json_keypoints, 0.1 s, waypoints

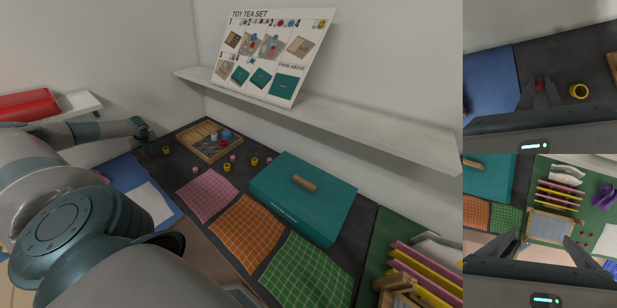R 410 -322 1147, 0 0 -100, 0 -100 0, 128. L 347 850 788, 7 41 -91, 99 -17 0, 27. Base. Head 38 42. Camera 119 53 1390, 58 46 -67, 62 -79 0
{"right": {"points": [410.1, -322.2, 1267.4, 409.9, -248.2, 1147.4, 409.9, -396.2, 1147.5]}, "left": {"points": [338.7, 800.1, 897.2, 370.3, 845.9, 788.3, 324.2, 853.7, 788.2]}, "base": [0.0, 0.0, 0.000], "head": [0.663, 0.733]}

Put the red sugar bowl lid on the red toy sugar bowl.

{"right": {"points": [409.7, -322.9, 1267.4, 409.6, -248.8, 1147.5, 409.6, -396.8, 1147.3]}, "left": {"points": [339.0, 799.7, 897.7, 366.4, 846.5, 788.9, 328.3, 853.3, 789.1]}, "base": [0.1, 0.0, 0.000], "head": [0.645, 0.730]}
